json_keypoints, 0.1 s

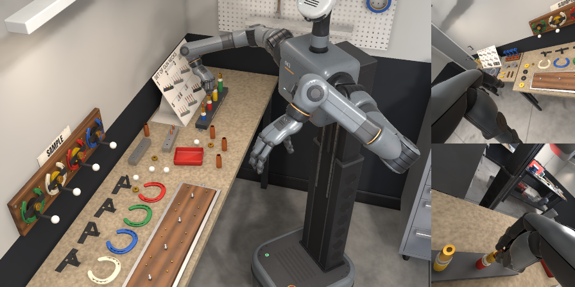R 207 -627 1003, -1 1 -100, -29 96 2, 0, tips 16 38 123, 24 56 125, 6 51 123, -13 40 63. L 472 379 1431, 0 0 -100, -100 0 0, 96, tips 17 13 122, 29 -106 123, 6 -107 125, -18 -107 121. Base. Camera 1051 1259 2318, -33 -71 -63, -90 44 -3
{"right": {"points": [208.2, -628.6, 1122.7, 209.5, -636.4, 1002.6, 203.7, -617.3, 1002.9], "thumb": [16.2, 37.9, 122.9], "index": [24.3, 55.8, 125.4], "middle": [5.6, 50.6, 122.5], "ring": [-13.2, 40.3, 63.3]}, "left": {"points": [472.1, 379.3, 1550.8, 414.1, 379.4, 1430.8, 530.1, 379.4, 1430.7], "thumb": [16.9, 12.7, 121.9], "index": [29.1, -106.0, 123.5], "middle": [5.6, -106.9, 124.6], "ring": [-18.0, -107.0, 121.0]}, "base": [0.0, 0.0, 0.000]}

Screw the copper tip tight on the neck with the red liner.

{"right": {"points": [207.8, -627.1, 1123.6, 206.3, -635.7, 1003.5, 206.1, -615.7, 1003.7], "thumb": [18.3, 51.1, 118.3], "index": [23.3, 44.2, 121.4], "middle": [5.6, 48.4, 121.3], "ring": [-13.2, 40.3, 61.1]}, "left": {"points": [472.3, 380.5, 1550.3, 414.2, 380.5, 1430.3, 530.2, 380.4, 1430.3]}}
